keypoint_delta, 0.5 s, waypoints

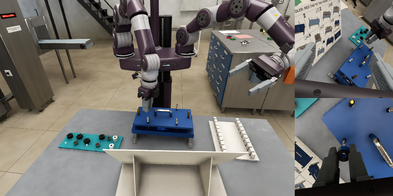R -20 444 641, -10 99 6, 56 1 83, 21. L 328 278 542, -89 40 -21, -34 -29 90, 94. Base. Camera 651, -2 52 85, 100 4 0

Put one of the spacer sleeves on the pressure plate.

R501542498512501517489501483 L500500499 B500500500
